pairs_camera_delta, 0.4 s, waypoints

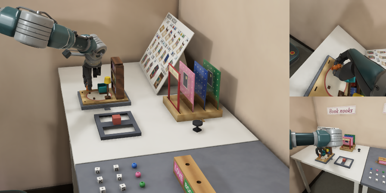R -229 -45 1608, -2 91 41, -25 -40 88, 13, tips 15 31 124, 24 59 125, 6 59 125, -10 43 56, -22 42 51. Base. Camera 1462, 1 -92 -40

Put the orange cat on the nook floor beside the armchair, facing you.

position x=+0 y=+2 z=+0 rotation rx=+5.8 ry=-5.8 rz=-2.6 grip=-13 thumb thumb_x=+1 thumb_y=+15 thumb_z=-5 index index_x=-1 index_y=-5 index_z=-2 middle middle_x=-1 middle_y=-10 middle_z=-5 ring ring_x=+0 ring_y=-1 ring_z=+0 little little_x=+1 little_y=-1 little_z=+1 | base forward=+0 left=+0 turn_left=+0.0
